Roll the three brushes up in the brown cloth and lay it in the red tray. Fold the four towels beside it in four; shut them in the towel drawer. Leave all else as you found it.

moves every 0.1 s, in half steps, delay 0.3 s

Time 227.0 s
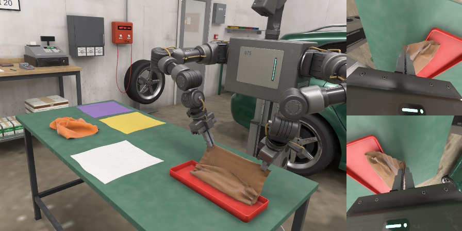C519 R545620511544590499569467565006e487540565 L587620467501589545432533435002e643534431

hold
hold
R496498499500500502500 L498498498498500500500
R493494495499500504500 L494494493496500501500
R485488489495498507500 L487486486493502504500
R480484482494498511500 L481482479489502506500
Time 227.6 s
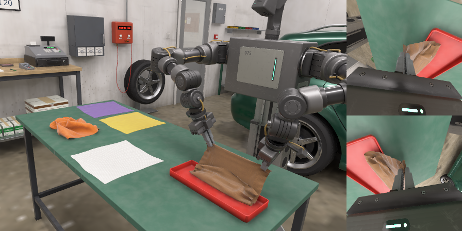C519 R545620511545589500568466565006e487540564 L587620467502589545432534435002e642534431

R474484475495498513500 L474484475487502507500
R471490471495500513500 L471490471485502507500
R469498472495500513500 L469498470487500505500
R467502470496498511500 L469502470489500504500
R467504472496498511500 L469504472491502504500
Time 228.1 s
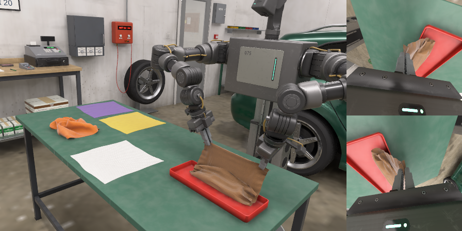C519 R541617508539592497570472566006e488536563 L583617464499592539430528434002e641532431

R469506472496498509500 L469506470491502504500e475490505
R469510472498500509500 L471510471492500502500
R472514473499500506500 L472514473492500502500
R472518475499500506500e514496481 L474518475
R475522477499500506500 L476522474494500499500
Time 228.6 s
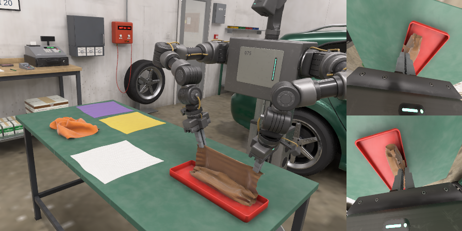C519 R534618501530595495571481568006e490533559 L576618457496595531429519433002e636530432

R475524477499500506500 L476526476494500499500
R477526478501500506500 L477526478
R477526478 L477528478496502499500
R479528480503500503500 L479528480496502499500
R480530482 L481530479496500499500
